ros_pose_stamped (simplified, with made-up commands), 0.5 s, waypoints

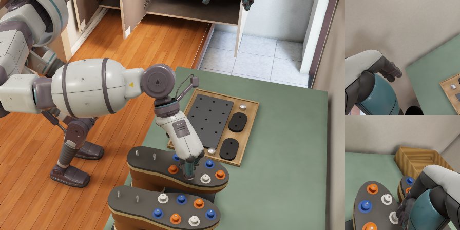R 776 -648 195, 1 0 -100, 65 -76 1, 0, tips 30 54 100, 26 60 154, 8 54 93. L 759 -23 347, 0 0 -100, -100 0 0, 119, tips 22 14 152, 30 -130 154, 6 -130 154. Base. Camera 922 -1331 1052, -19 70 -69, 97 26 0
right_pose: {position: {x: 0.7759, y: -0.6484, z: 0.1948}, orientation: {x: 0.939, y: 0.345, z: 0.006, w: 0.003}}
right_gripper: {position: 0.0000}
right_thumb: {thumb_x: 0.0298, thumb_y: 0.0539, thumb_z: 0.1000}
right_index: {index_x: 0.0259, index_y: 0.0597, index_z: 0.1535}
right_middle: {middle_x: 0.0084, middle_y: 0.0544, middle_z: 0.0930}
left_pose: {position: {x: 0.7585, y: -0.0232, z: 0.3475}, orientation: {x: 0.707, y: -0.707, z: 0.000, w: 0.000}}
left_gripper: {position: 0.1190}
left_thumb: {thumb_x: 0.0215, thumb_y: 0.0136, thumb_z: 0.1519}
left_index: {index_x: 0.0299, index_y: -0.1296, index_z: 0.1536}
left_middle: {middle_x: 0.0058, middle_y: -0.1302, middle_z: 0.1545}
base: {forward: 0.0000, left: 0.0000, turn_left: 0.000}

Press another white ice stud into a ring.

right_pose: {position: {x: 0.7754, y: -0.6485, z: 0.1994}, orientation: {x: 0.939, y: 0.345, z: 0.003, w: 0.000}}
right_thumb: {thumb_x: 0.0304, thumb_y: 0.0548, thumb_z: 0.1001}
right_index: {index_x: 0.0255, index_y: 0.0610, index_z: 0.1540}
right_middle: {middle_x: 0.0083, middle_y: 0.0545, middle_z: 0.0936}
left_pose: {position: {x: 0.7601, y: -0.0242, z: 0.3460}, orientation: {x: 0.707, y: -0.707, z: -0.001, w: 0.000}}
base: {forward: 0.0001, left: 0.0000, turn_left: 0.000}
